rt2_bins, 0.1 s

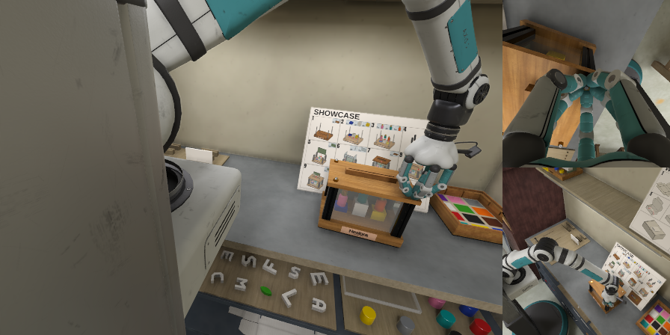R 465 -486 177, 0 0 -100, -78 63 0, 9, tips 0 -12 145, 12 -4 146, 8 10 145, -7 10 145, -11 -4 145. Base. Camera -133 -192 486, 86 20 -46, 25 -97 6

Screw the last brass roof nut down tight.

0 128 128 128 128 128 128 255 128 128 128 129 127 129 129 128 129 128 128 128 128 128 128 128 128 128
